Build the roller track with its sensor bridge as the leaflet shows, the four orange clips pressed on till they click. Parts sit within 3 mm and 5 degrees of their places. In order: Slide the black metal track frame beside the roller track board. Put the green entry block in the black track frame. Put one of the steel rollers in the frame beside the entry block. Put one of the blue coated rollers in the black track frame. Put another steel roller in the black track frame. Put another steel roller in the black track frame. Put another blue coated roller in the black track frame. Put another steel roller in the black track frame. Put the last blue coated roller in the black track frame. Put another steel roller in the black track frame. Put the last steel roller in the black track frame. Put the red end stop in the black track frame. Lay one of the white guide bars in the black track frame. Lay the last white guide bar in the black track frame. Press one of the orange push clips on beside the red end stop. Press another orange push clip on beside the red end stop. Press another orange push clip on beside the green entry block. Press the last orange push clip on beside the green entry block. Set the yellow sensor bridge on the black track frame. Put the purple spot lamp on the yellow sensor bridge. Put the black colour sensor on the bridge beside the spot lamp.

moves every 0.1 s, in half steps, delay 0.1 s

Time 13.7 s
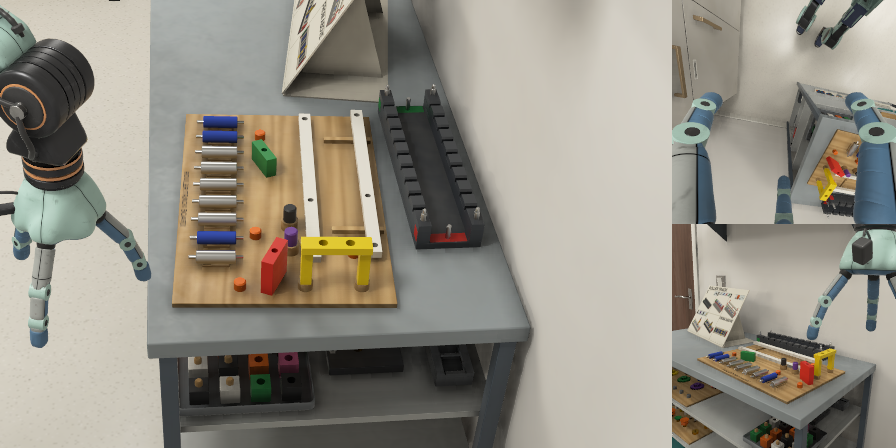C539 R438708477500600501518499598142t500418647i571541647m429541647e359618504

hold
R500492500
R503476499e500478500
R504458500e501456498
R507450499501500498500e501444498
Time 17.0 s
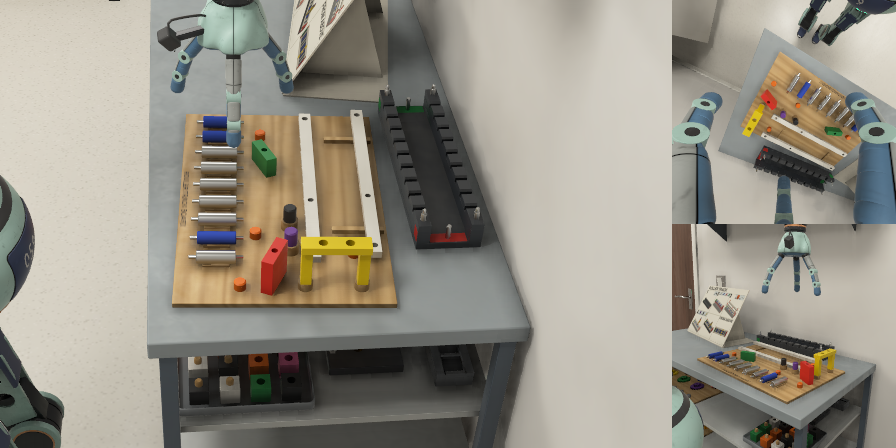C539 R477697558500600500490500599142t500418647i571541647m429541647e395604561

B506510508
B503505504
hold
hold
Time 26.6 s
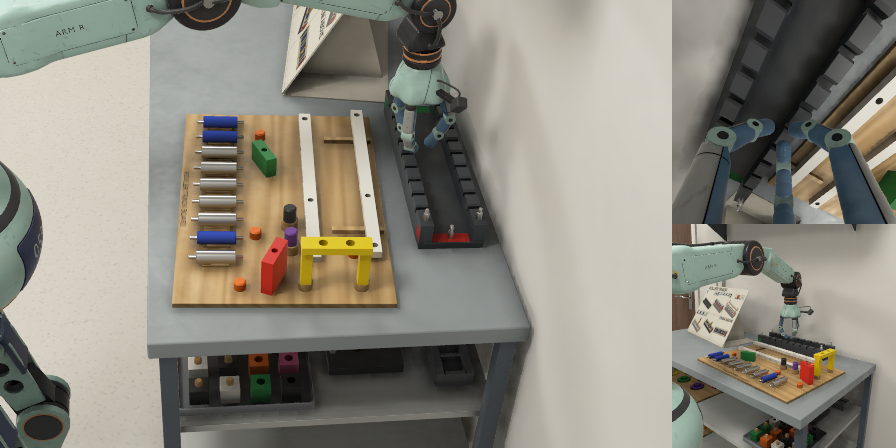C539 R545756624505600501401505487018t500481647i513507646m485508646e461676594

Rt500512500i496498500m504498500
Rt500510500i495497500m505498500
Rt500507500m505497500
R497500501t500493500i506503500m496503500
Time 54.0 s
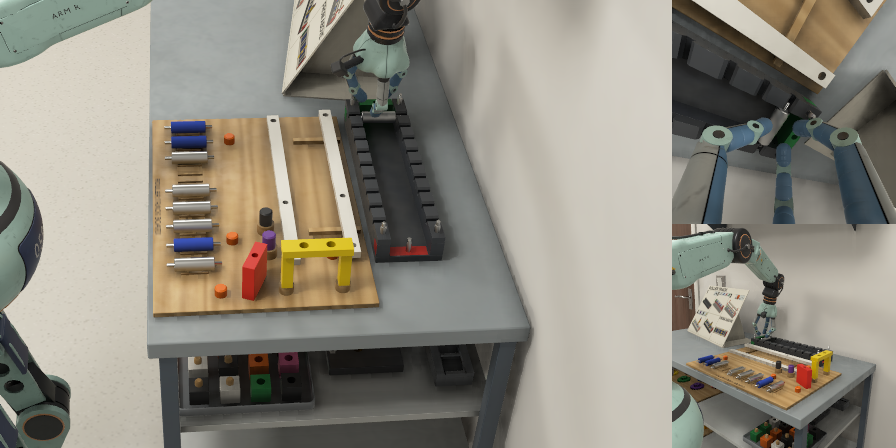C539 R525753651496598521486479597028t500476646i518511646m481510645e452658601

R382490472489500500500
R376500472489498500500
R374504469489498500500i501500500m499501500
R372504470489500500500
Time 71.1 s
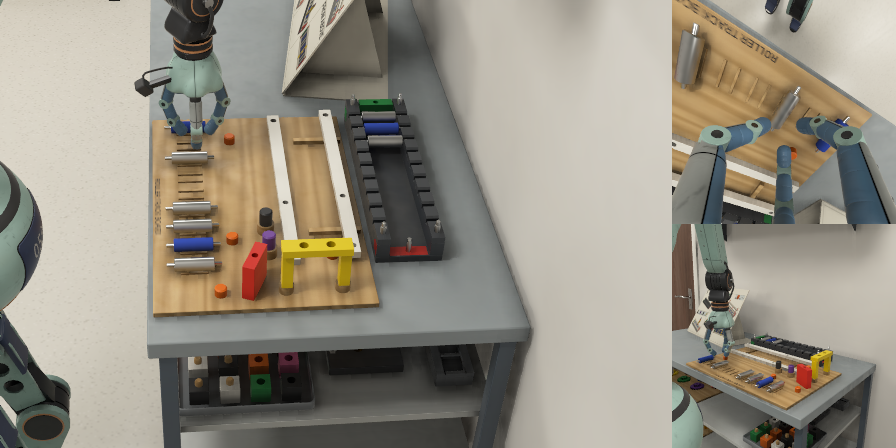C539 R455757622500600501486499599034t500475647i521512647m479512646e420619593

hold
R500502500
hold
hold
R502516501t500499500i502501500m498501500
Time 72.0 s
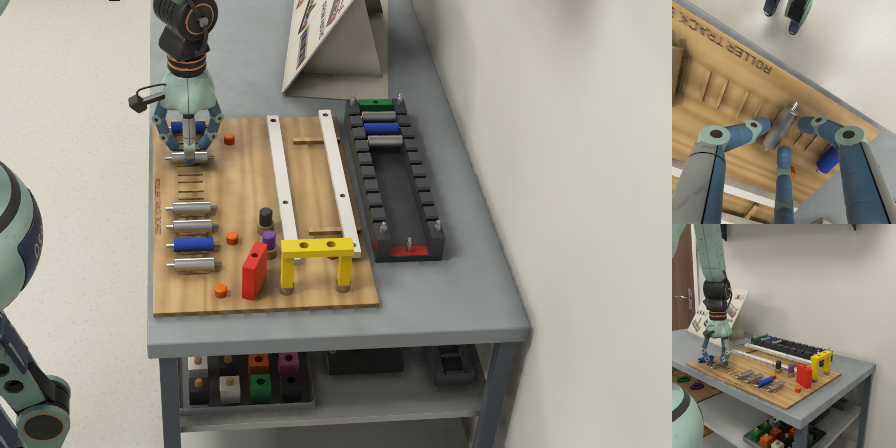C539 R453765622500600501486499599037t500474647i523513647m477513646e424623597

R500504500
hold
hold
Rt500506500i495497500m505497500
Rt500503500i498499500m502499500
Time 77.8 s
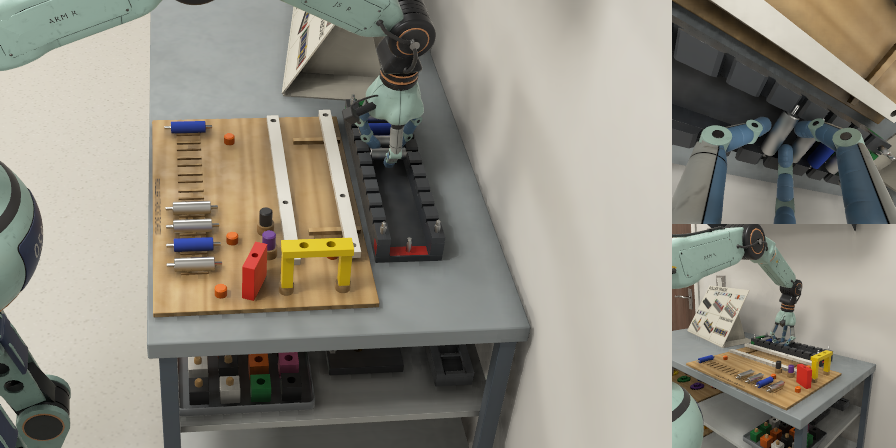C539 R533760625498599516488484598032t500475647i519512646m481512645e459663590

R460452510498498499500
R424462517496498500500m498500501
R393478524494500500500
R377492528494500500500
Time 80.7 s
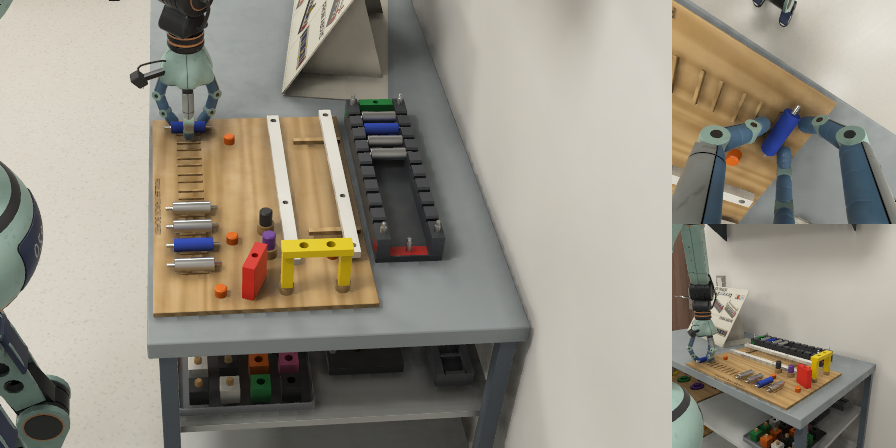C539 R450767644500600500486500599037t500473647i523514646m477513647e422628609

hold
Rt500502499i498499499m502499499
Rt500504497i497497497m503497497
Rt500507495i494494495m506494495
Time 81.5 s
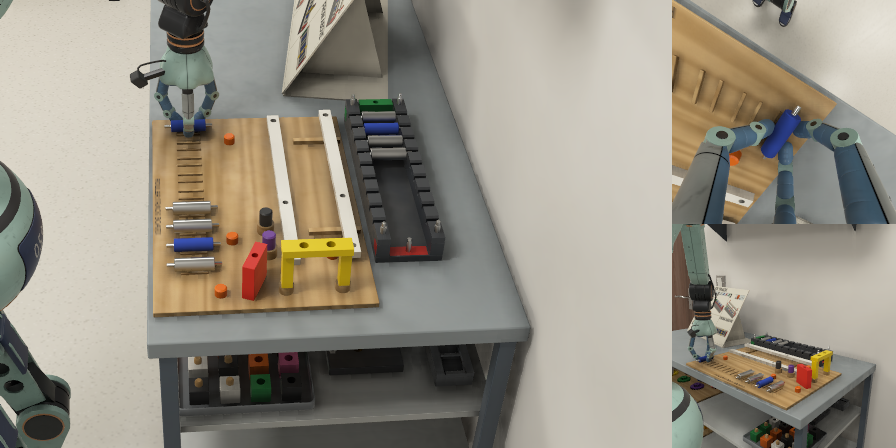C539 R450767644500600500486500599022t500479646i515511645m486510645e422628609

Ri496493498m503493498
hold
hold
R503486499
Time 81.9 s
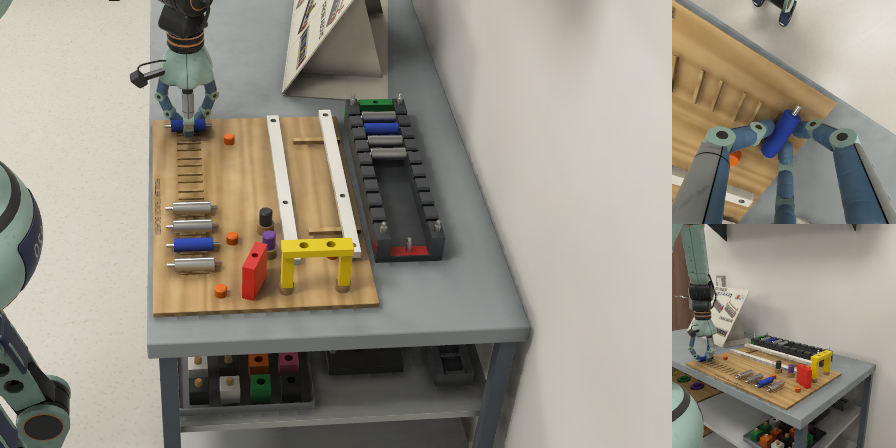C539 R450767644500600500486500599022t500479646i515511645m486510645e422628609

R509472495i497492497m502492497
R533460487502500501500
R565456478504502501500
R596466470504502501500
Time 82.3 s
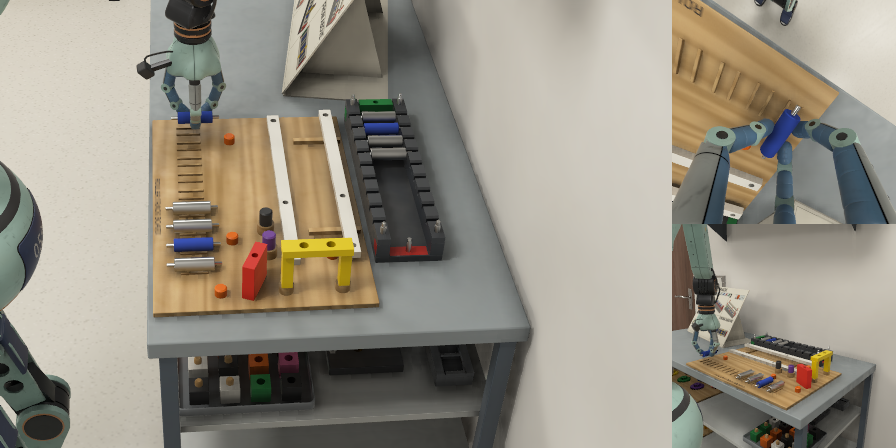C539 R457759641499600502486498599021t500479647i515510645m486509645e422625604

R616478462506500500500i499493498m501493498
R624486459506500500500
R624488459506500500500
R624490459504502500500
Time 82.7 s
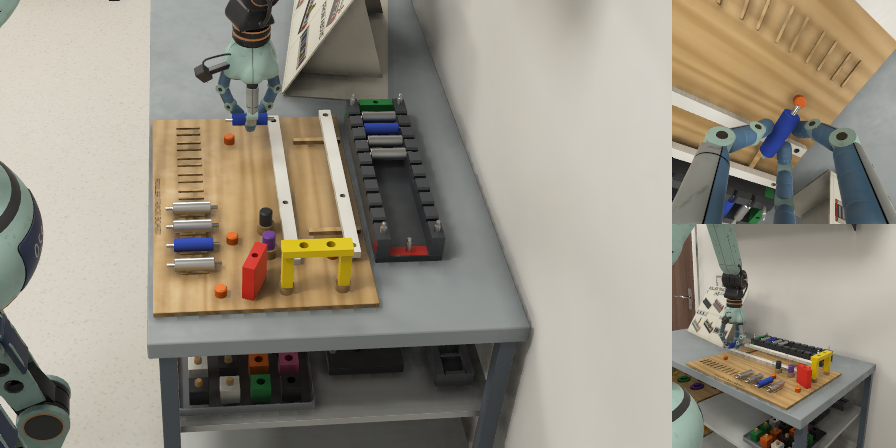C539 R483755633498600507486493599022t500478647i515509645m485509645e433629596

R627490458504502500500
R627490458506500500500
R624492459507500499500i499493498m500493499
R621494460505502498500
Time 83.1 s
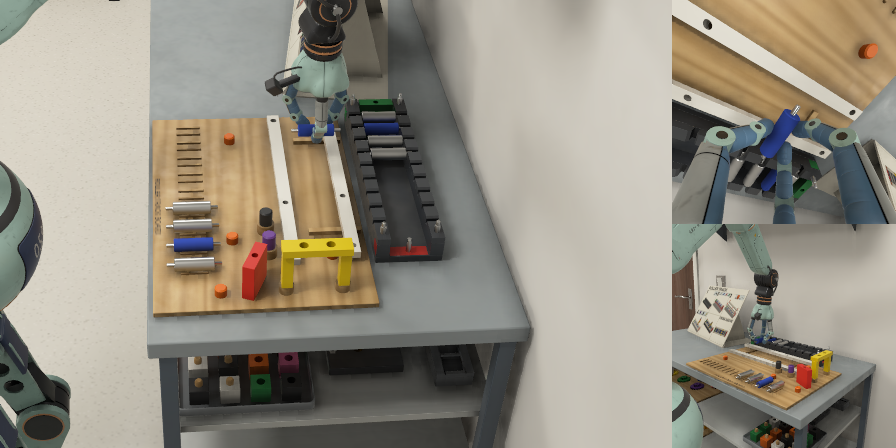C539 R510753624497599511487489598022t500478647i515509645m485509645e446640590

R617498461505502498500
R597508468504500500500
R577516475504500500500
R549522485
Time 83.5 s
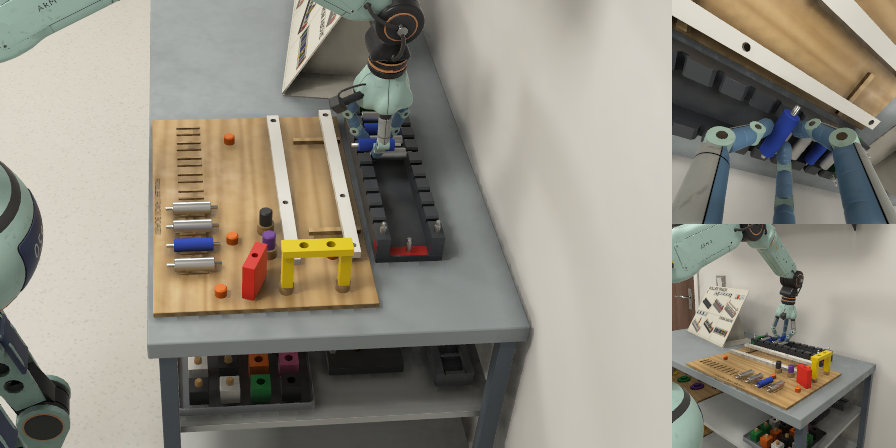C539 R532754617497599515487485598022t500478647i515509645m485509645e457656586

R525522493
R507514499
hold
hold
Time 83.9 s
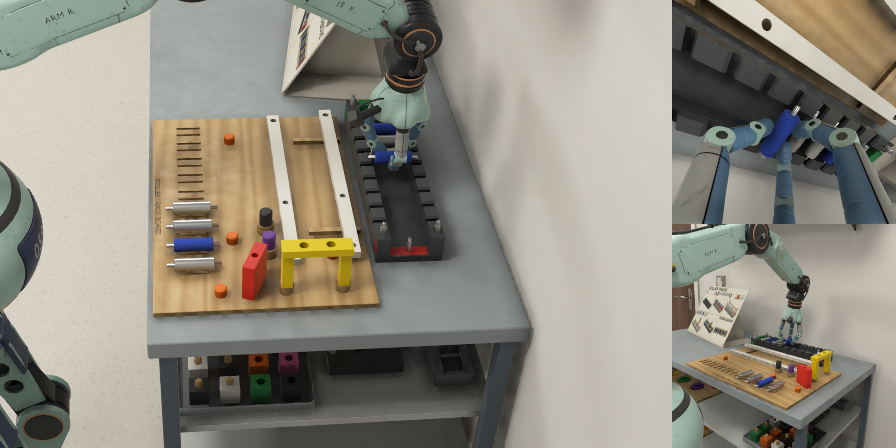C539 R535757616497599515487485598022t500478647i515509645m485509645e459661586

hold
R499512502501500498500t500511495i500493499
R499522502501498496500
R499524502
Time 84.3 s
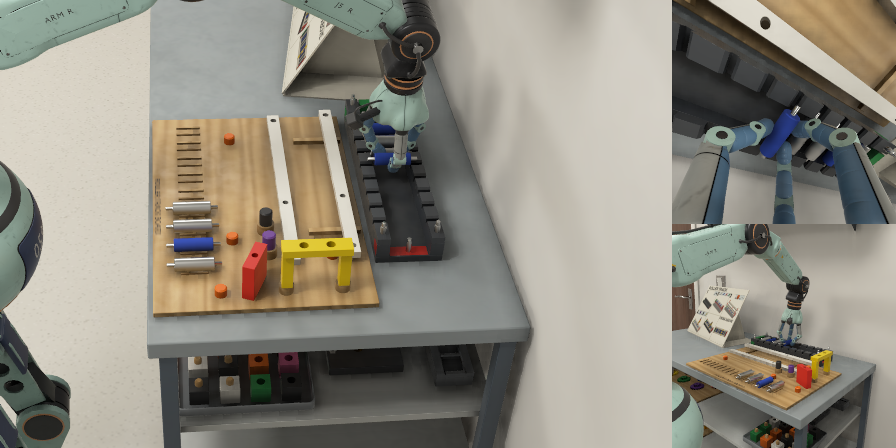C539 R535759617498599515487485598022t500478647i515509645m485509645e459661586

R500520500
R500512500
R500504500
hold
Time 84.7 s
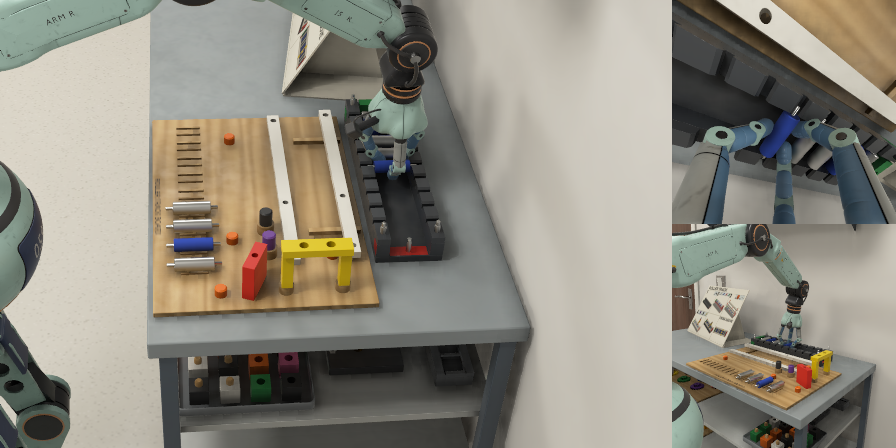C539 R535762617499599516486484598022t500478647i515509645m485509645e460662586

hold
Rt500506497i500496499m500497499
Rt500501500i501500500m501500500
Rt500498500i502501500m498501500
Rt500497500i503502500m497501500
Rm497501500
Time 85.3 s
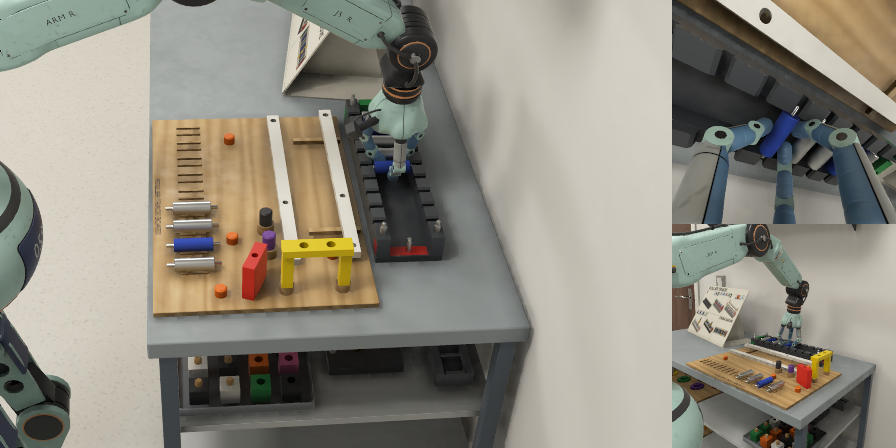C539 R535762617499599516486484598024t500476647i514510644m485510645e460662586

Ri504501501
Rm497501501
Rt500501500i505501502m496501501
R500494500i506501502
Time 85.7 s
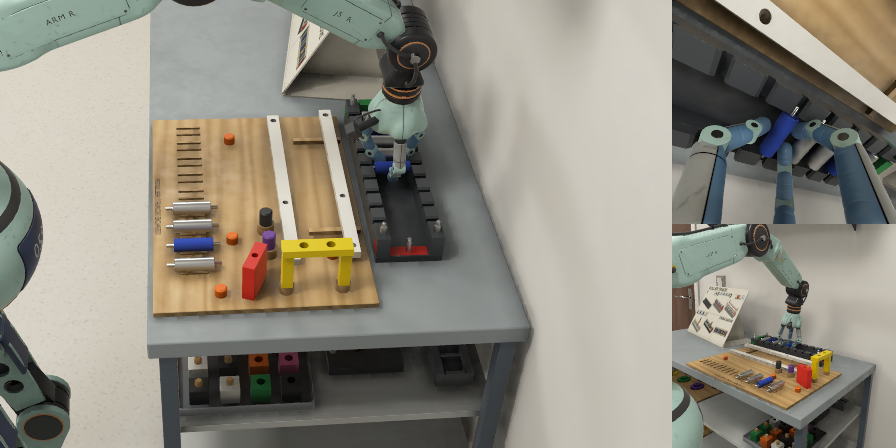C539 R535762617499599516486484598025t500474647i514510644m484510645e460662586

R500480500i507501502m495501501
R493464497i506501502m497500501
R477454493498500499500i502501501m499501501
R449456482m499501501
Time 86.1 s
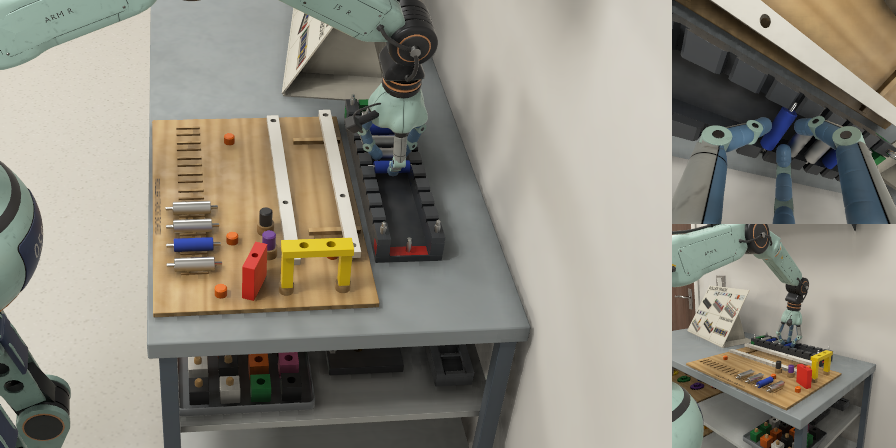C539 R534757616499599515486485598031t500475647i520511646m480511646e457656585

R417470471496500500500i500501500
R393484461493500501500i501501500m499501500
R379494458493500501500m499501500
R377502457493500501500
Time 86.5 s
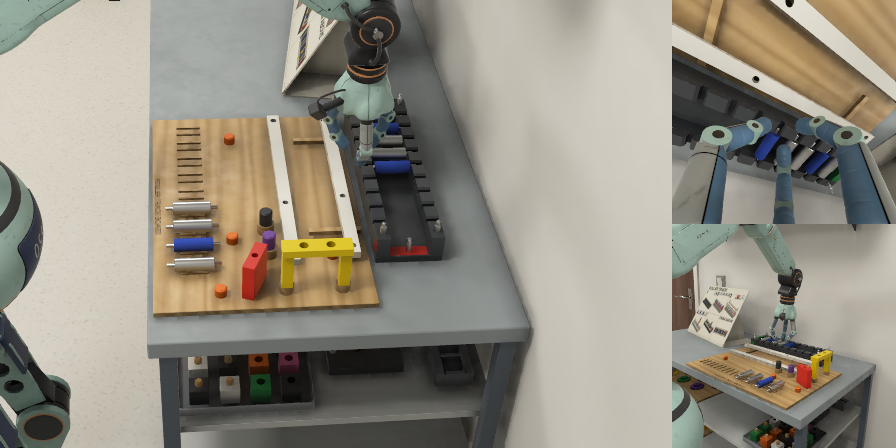C539 R515751609500599512487488598033t500475647i521512646m479512646e445636582

R377504457491500501500
R377504457491500501500
R377504457493500501500
R379506458493500501500
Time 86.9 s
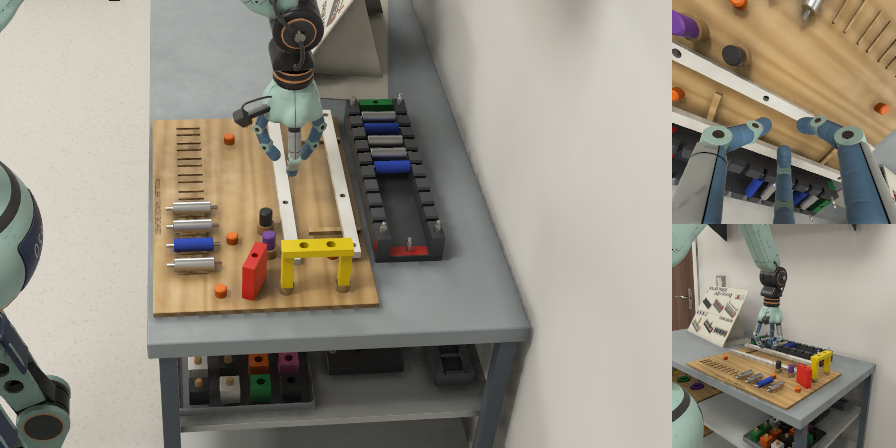C539 R491752601501600507487493599034t500475647i522513646m479512646e434625580

R381510459492500503500
R396516465493498501500
R414522472493498501500
R441526481
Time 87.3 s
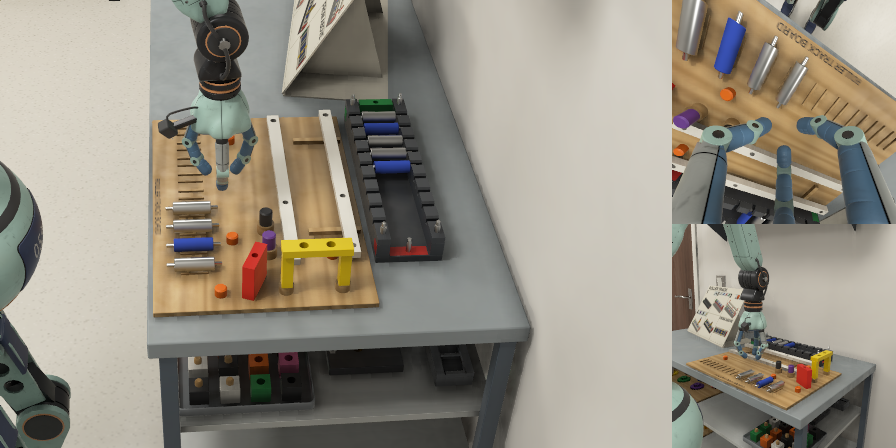C539 R466754592501600503487498599034t500475647i522513646m479512646e423616577

R468526489
R487520495
R496510499
hold
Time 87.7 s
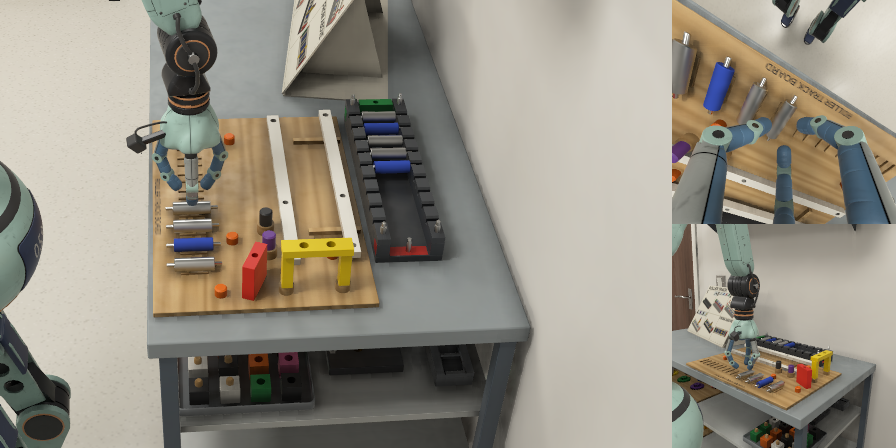C539 R458759589500600501486499599034t500475647i522513646m479512646e424617577

hold
R500516500t500498500i502501500m498501500
R500530500
R502532501
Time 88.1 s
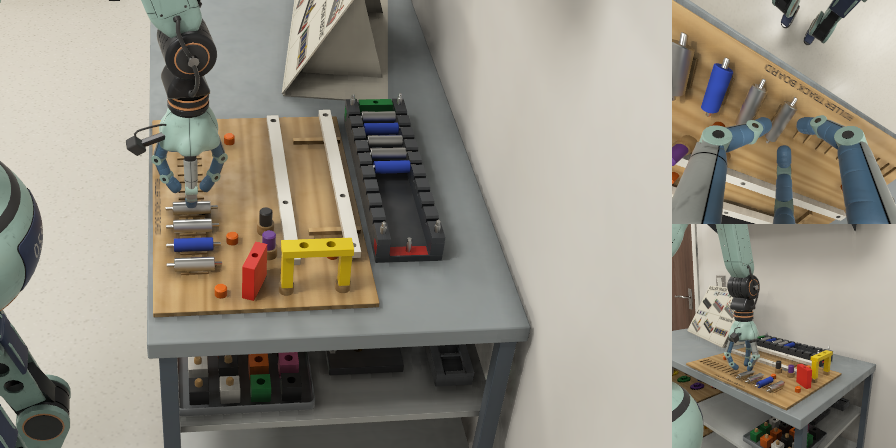C539 R457761589500600501486499599034t500475647i522513646m478513646e425618578

R500528500
R498516499
hold
R500500500
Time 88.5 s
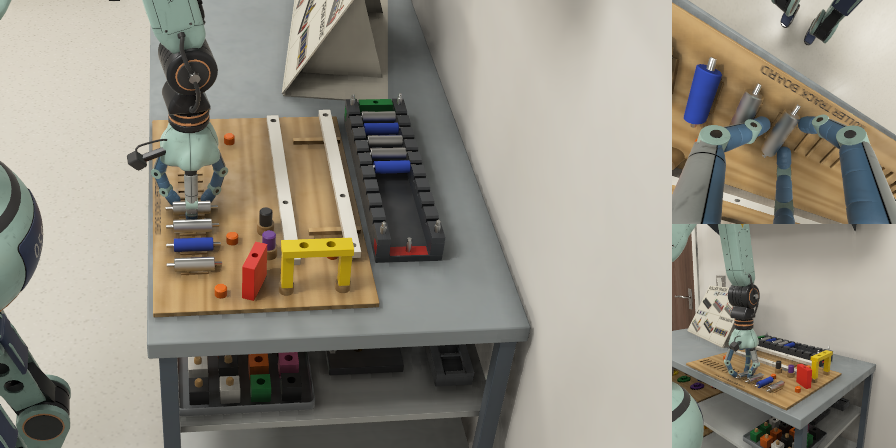C539 R457767589500600500486500599038t500473647i523514646m477513646e430621579

hold
Rt500506500i495497500m505497500
Rt500512500i490494500m510494500
hold
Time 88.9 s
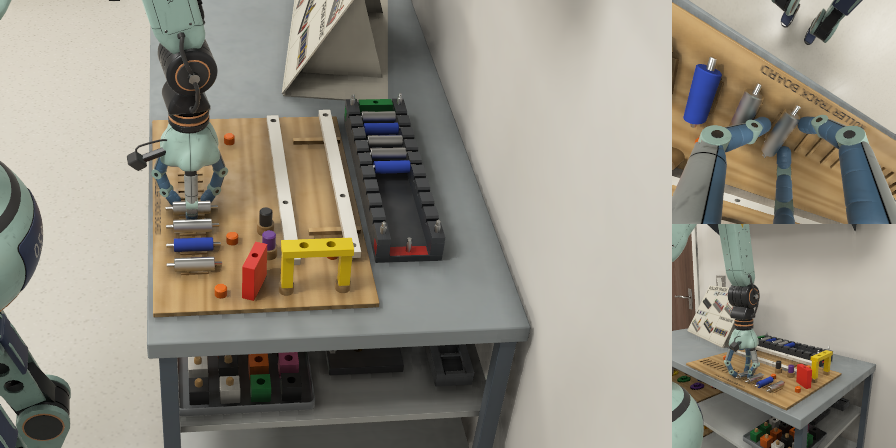C539 R457767589500600501486499599033t500476647i522513646m479512646e430621579

Rt500502498i498498498m503498498
Rt500505496i496496496m504496496
Rt500509494i493494494m507494494
Rt500509496i494494496m506494496
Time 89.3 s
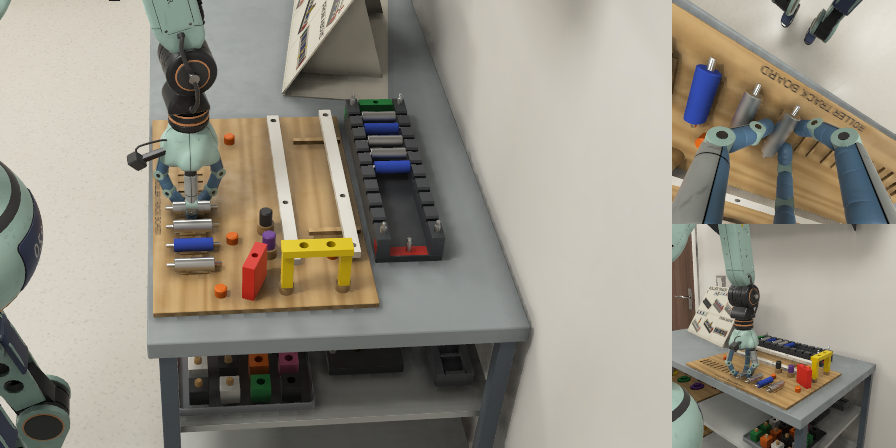C539 R457767589500600500486500599025t500479647i517511645m484511645e430621579

Rt500509496i492494496m508494496
Rt500509497i494494497
Rm505494498
hold
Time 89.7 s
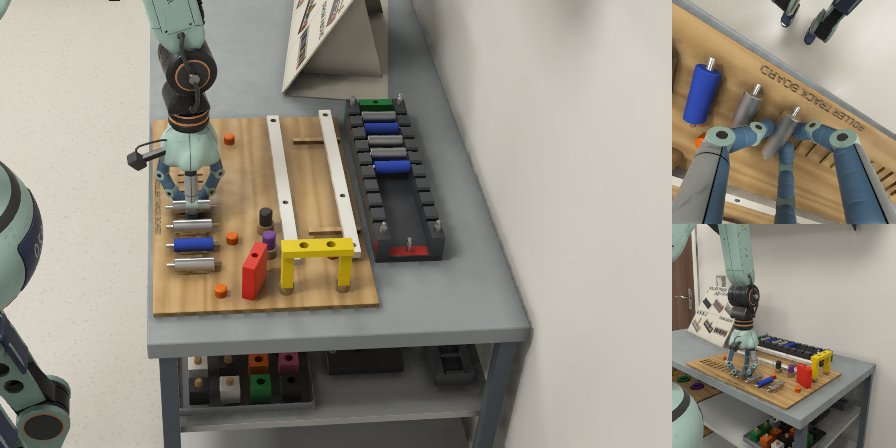C539 R457767589500600501486499599020t500479646i513511644m488511644e430621579

hold
hold
R503488499
R508474501
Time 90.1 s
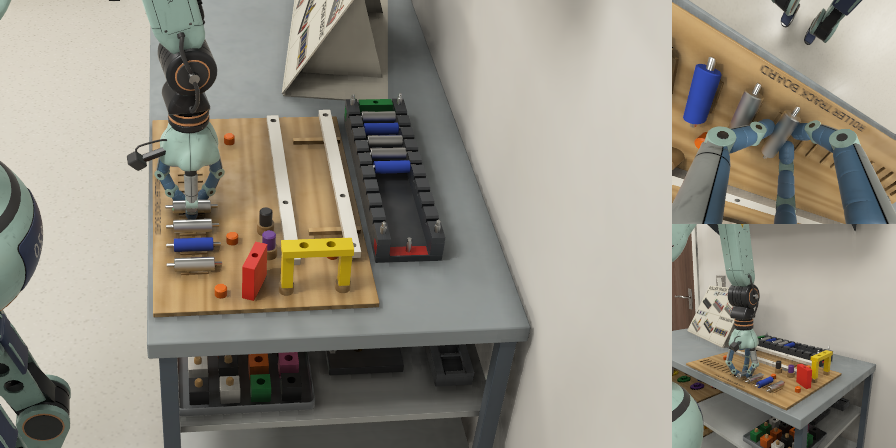C539 R457766589500600501486499599020t500479647i513510644m488511644e429621579

R529462507
R555458513502500501500
R585464519504500501500
R607474523506500500500
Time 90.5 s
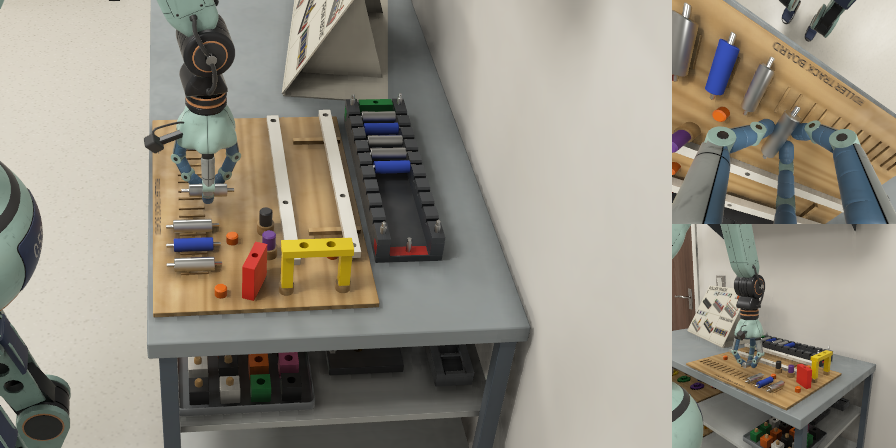C539 R466758591500600502486498599020t500479647i513510644m488510644e426618578

R617482525508500501500
R619486526508502501500
R619490526506502500500
R621490527507502499500i497495499m503494497
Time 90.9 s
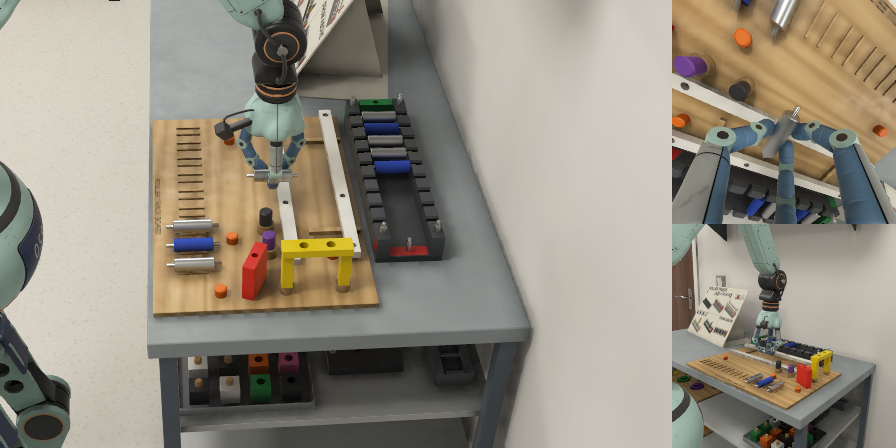C539 R494754598498600507487493599020t500479647i513510644m488510644e438628578

R619490526507500499500
R619490526507500499500
R613494526507502499500i496495497
R609498524507502499500
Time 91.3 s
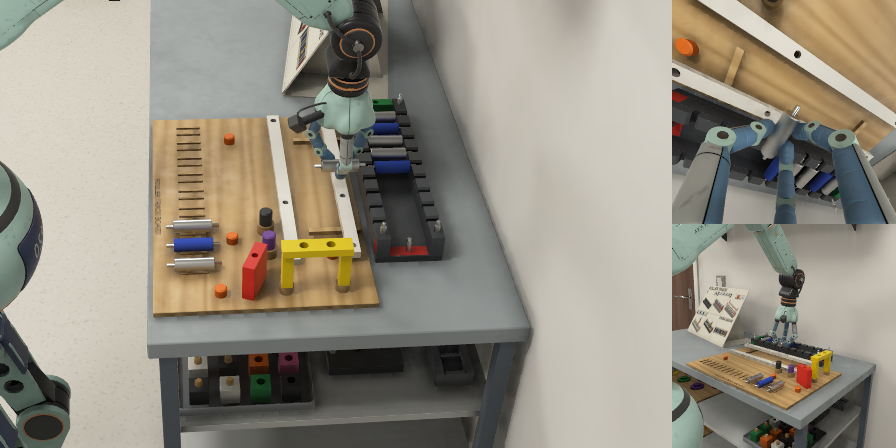C539 R520752603498599512488488598019t500479647i513510644m488510644e450642580

R591508521
R569516515504500500500
R543520511
R522520504
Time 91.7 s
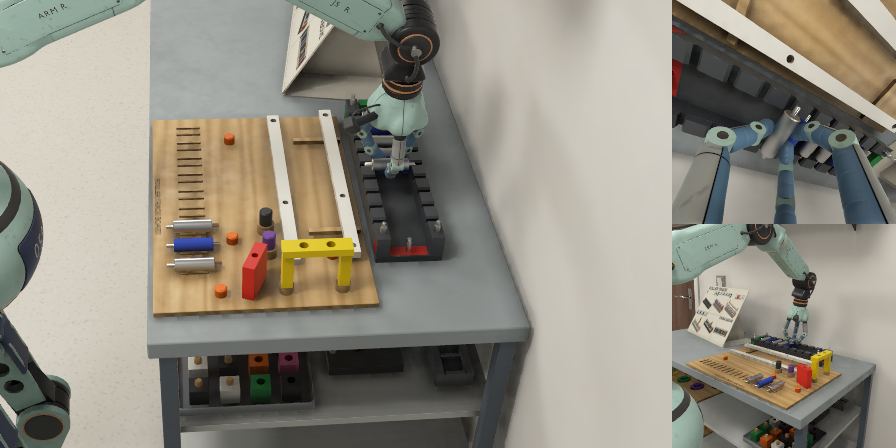C539 R534755607497599515488485598019t500479647i512510644m488510644e458655581

R508512501
hold
Ri498495499m504495498
R500500500501500498500
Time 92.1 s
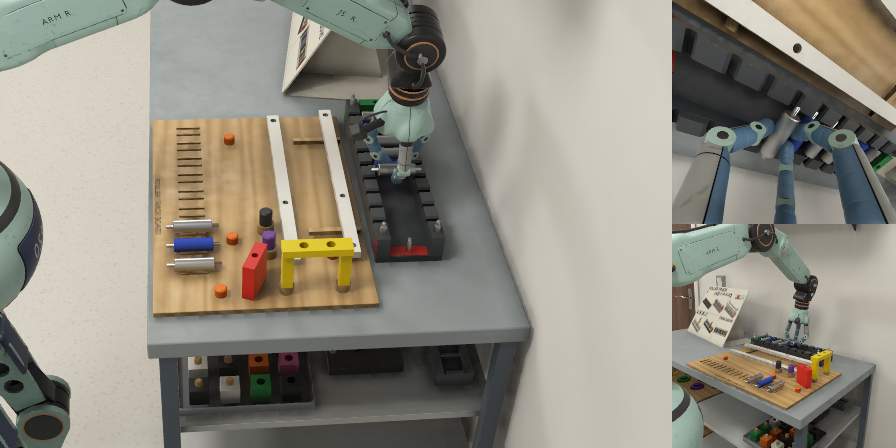C539 R536757607497599515488484598019t500479647i512510644m488510644e460660581

hold
hold
R500510500
R497522501
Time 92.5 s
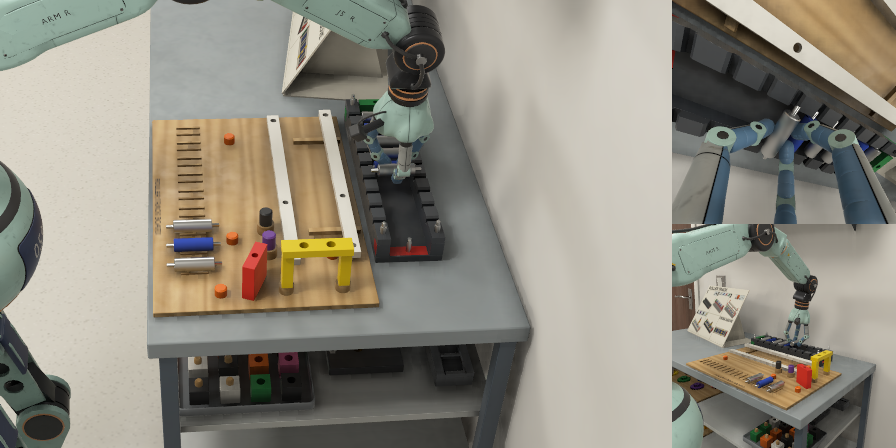C539 R536757607498599516488484598019t500479647i512510644m488510644e459659581

R499526502
R500520500
R500512500
hold
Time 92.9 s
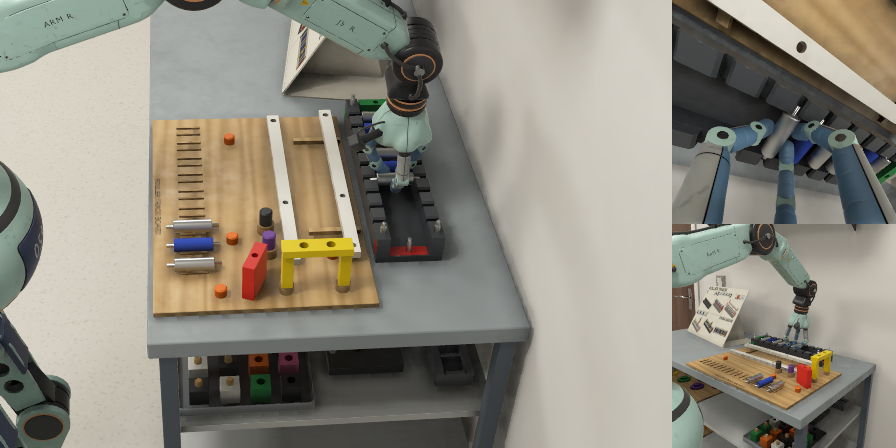C539 R536762607498599516488484598019t500479647i512510644m488510644e460662581

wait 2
Rt500505498i499497499m502497499
Rt500499500i499500500m501500500
Rt500498500i502501500m498501500
Rt500496500i504502500m496502500
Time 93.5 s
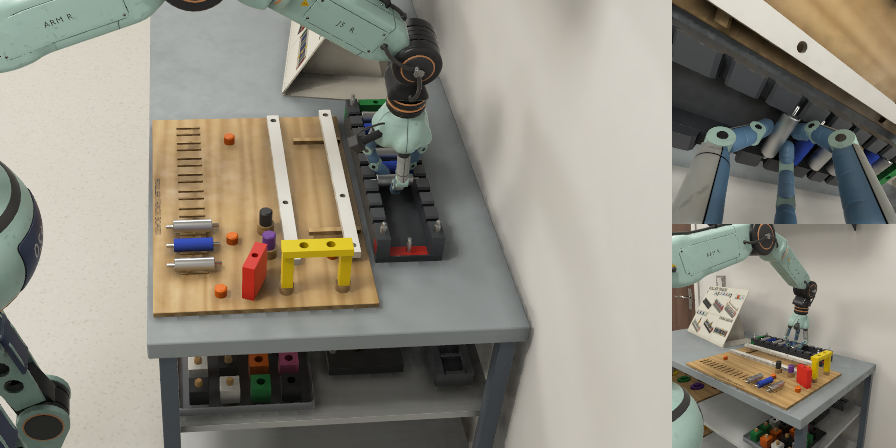C539 R536762608498599516488484598021t500478647i512511645m488511644e460662581

hold
hold
hold
hold
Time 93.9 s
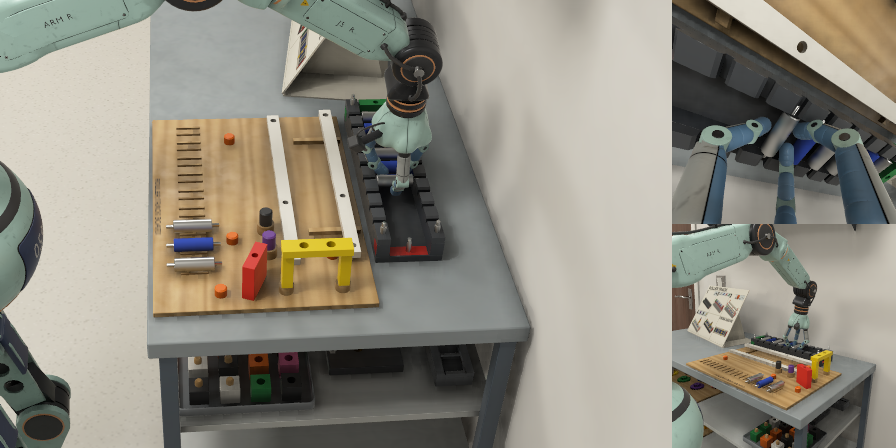C539 R536762607498599516488484598027t500474647i515512644m485512644e460662581

R500492500i502501501
R500478500
R491464494i503500501m499500501
R475454486i503500501m497500501
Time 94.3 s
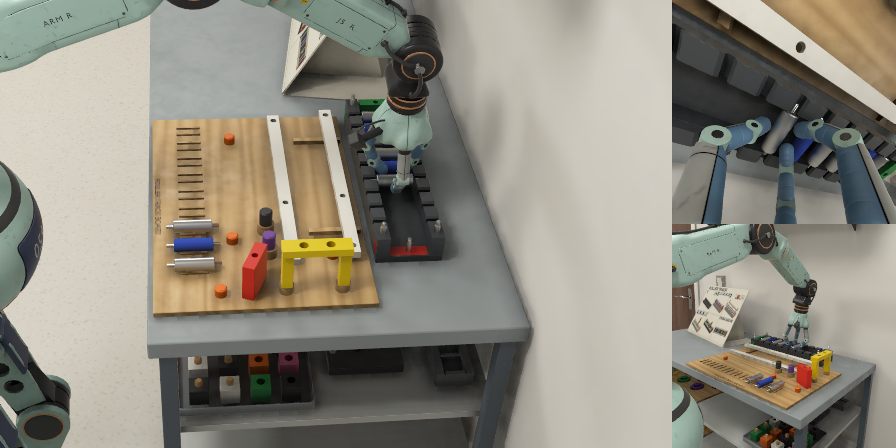C539 R536759607498599516488484598029t500474647i516513645m484513644e459658581

R448456473497500501500t500501500i504500502m496500502
R416470456494500500500i503500501m496500501
R395486445494500500500i503500501m497500501
R384496441494500500500
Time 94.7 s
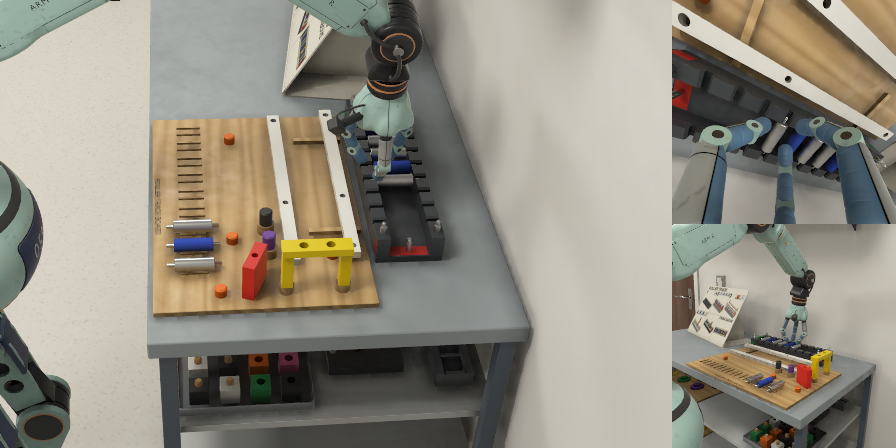C539 R525752602499599514488486598032t500475647i520513646m481513646e452645578

R380502439493500501500
R382504440491498501500m499500500
R381506437491498501500
R381506437493498501500
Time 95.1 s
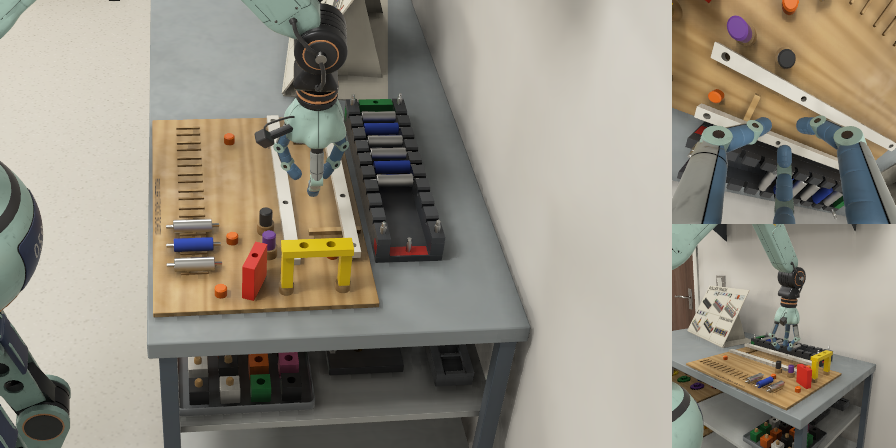C539 R497752587500600508487492599033t500475647i521512647m479512646e435624572

R381506437493500501500
R386510441491500501500
R396516448493500501500
R414522457495498502500
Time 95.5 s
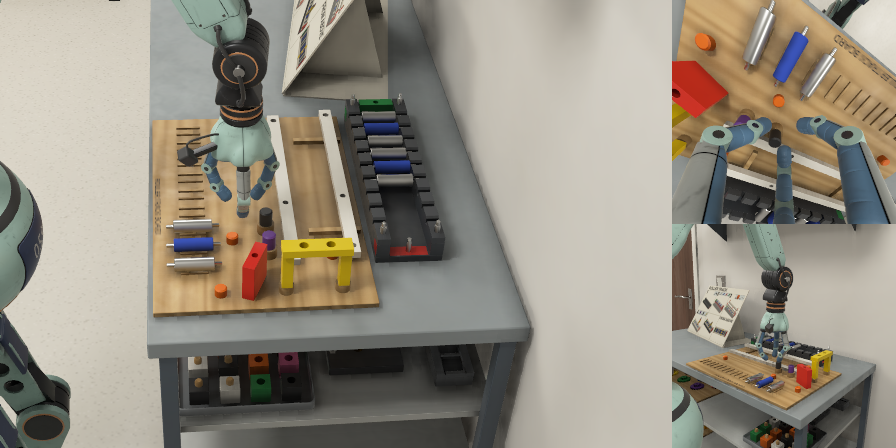C539 R472754573501600503487497599034t500475647i521512647m479512646e425616567

R444526469495500502500
R470528484
R488522493
hold
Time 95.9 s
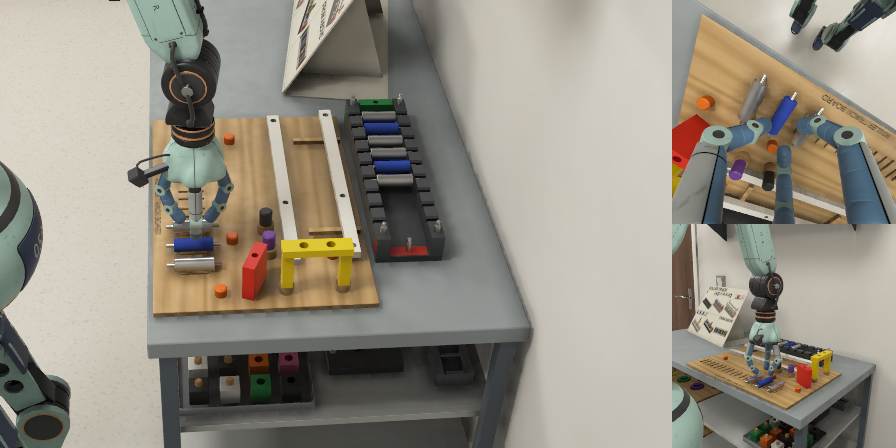C539 R461759567500600501487499599034t500475647i521512647m479512646e426617566

R498502499
hold
hold
R500514500t500498499i502501500m498501500
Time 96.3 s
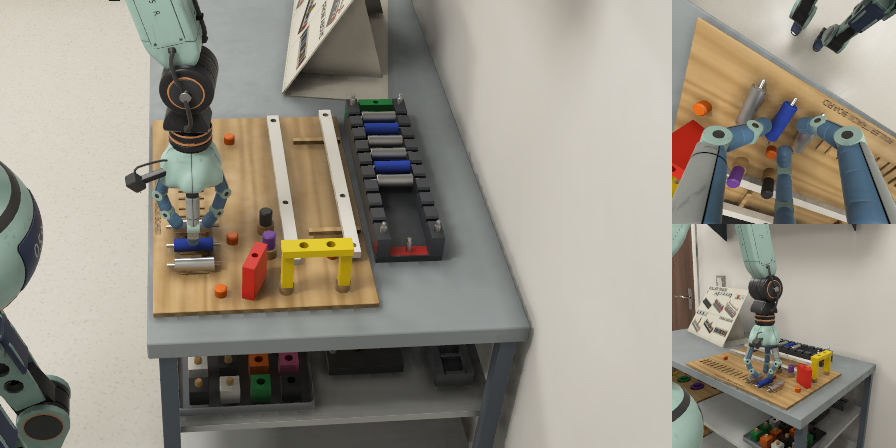C539 R460760567500600500487500599034t500475647i521512647m479512646e426617566

R500530500
R500534500t500498500
R500528500
R498516499
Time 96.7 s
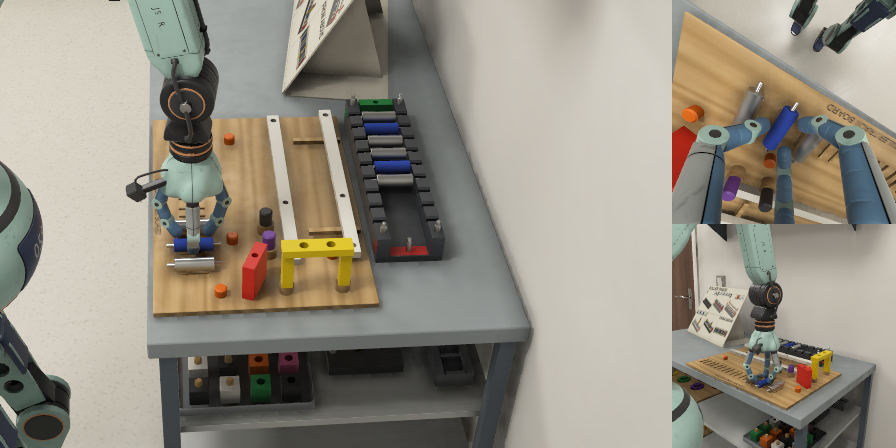C539 R461765567500600500487500599037t500473646i523513647m477513646e430620566

hold
R500500500
hold
R500500500500498500500t500506500i495497500m504497500
